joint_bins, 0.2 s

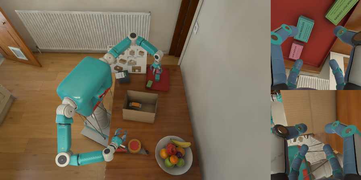R joints 29 59 -32 102 129 -57 151, 425 -182 910, 1 94 -34, -70 -24 -67, 44, tips 0 -29 124, 29 0 123, 0 28 123, -29 0 124. L joints 60 94 -68 93 -78 75 -83, 421 535 901, 1 -4 -100, -9 -100 4, 79, tips 0 46 123, 46 0 123, 0 -46 124, -47 0 123. Torso joints 404. Base. Camera 682 -514 2129, -23 50 -83, 90 44 1

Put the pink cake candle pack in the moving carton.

128 128 128 128 128 128 128 88 128 128 128 128 128 128 128 128 128 128 128 128 126 123 113 89 137 120 51 161 128 128 128 128 128 128 128 128 128 128 128 128 129 128 128 128
